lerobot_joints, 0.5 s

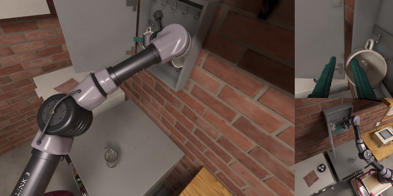R joints -39 63 -100 49 10 -126 -18, 941 283 612, 21 90 -38, 96 -26 -9, 34. Camera 526 -192 903, 51 47 -72, 75 -65 11
{"j1.pos": -39.3, "j2.pos": 63.5, "j3.pos": -99.8, "j4.pos": 49.1, "j5.pos": 9.5, "j6.pos": -126.1, "j7.pos": -18.2, "grip.pos": 43}

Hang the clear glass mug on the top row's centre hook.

{"j1.pos": -38.9, "j2.pos": 60.6, "j3.pos": -97.4, "j4.pos": 51.9, "j5.pos": 8.5, "j6.pos": -131.0, "j7.pos": -17.3, "grip.pos": 43}
